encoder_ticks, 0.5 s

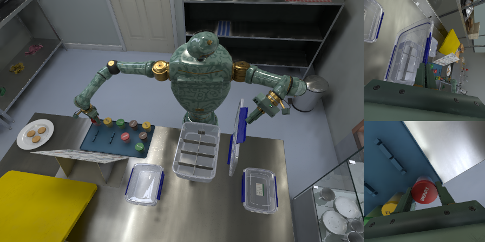R joints 88 100 -94 72 123 -91 -155, 286 -716 52, 0 -1 -100, -45 -89 0, 54. L joints 111 60 -59 98 -95 96 25, 509 232 426, 41 -65 -64, -6 -72 69, 2. Torso joints 291. Base. Camera 1062 34 1204, -57 -10 -82, -9 99 -7
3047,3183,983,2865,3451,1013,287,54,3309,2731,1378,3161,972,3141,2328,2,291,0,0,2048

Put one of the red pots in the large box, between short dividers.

3112,3203,1053,2886,3470,848,369,46,3310,2732,1379,3160,974,3141,2328,0,291,0,0,2048
